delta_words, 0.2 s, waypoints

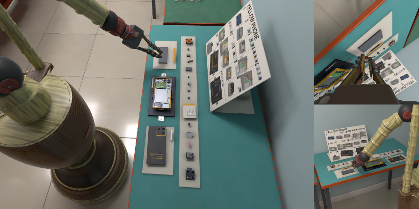R -22 759 731, 72 69 0, 44 -45 77, 11. Base. Camera 835, -3 86 50, 100 3 0

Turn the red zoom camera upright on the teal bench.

R left 2 tipnear 15 ccw 9 tipright 13 close 3 B501500500
